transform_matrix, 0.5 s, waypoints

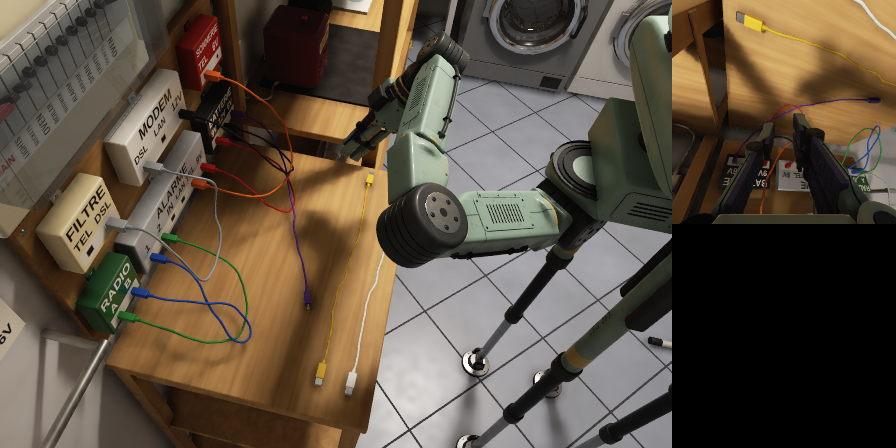R 632 -102 172, 55 19 -81, -34 94 -1, 23. Base. Camera 540 638 873, 9 -60 -79, -97 -22 6
matrix: -0.765 -0.338 0.549 0.632 -0.279 0.941 0.191 -0.102 -0.581 -0.007 -0.814 0.172; gripper: 0.023
base: 0.000 0.000 0.000

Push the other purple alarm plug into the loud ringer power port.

matrix: -0.435 -0.845 0.312 0.621 -0.691 0.535 0.486 0.006 -0.577 -0.004 -0.816 0.139
